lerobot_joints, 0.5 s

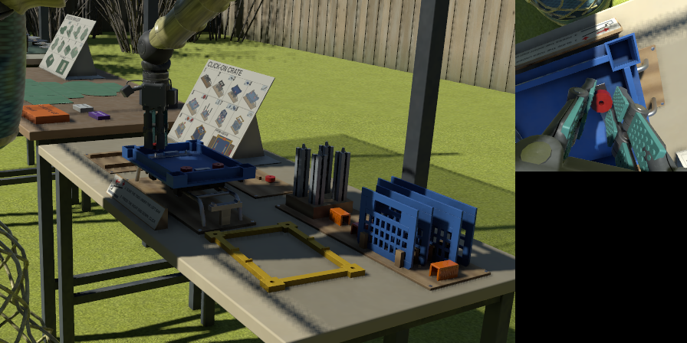R joints 105 16 57 121 -92 -59 -46, 524 68 143, 1 -1 -100, 53 85 0, 24. Torso joints 706. Base. Camera -112 -1554 562, 48 83 -27, 87 -49 5
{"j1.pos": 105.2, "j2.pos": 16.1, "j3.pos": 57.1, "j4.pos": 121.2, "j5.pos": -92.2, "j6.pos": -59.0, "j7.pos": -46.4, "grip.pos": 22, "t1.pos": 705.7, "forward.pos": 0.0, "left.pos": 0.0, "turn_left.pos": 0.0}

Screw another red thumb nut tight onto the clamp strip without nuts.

{"j1.pos": 104.3, "j2.pos": 16.0, "j3.pos": 56.3, "j4.pos": 120.8, "j5.pos": -93.1, "j6.pos": -57.8, "j7.pos": -46.5, "grip.pos": 12, "t1.pos": 705.8, "forward.pos": 0.0, "left.pos": 0.0, "turn_left.pos": 0.0}
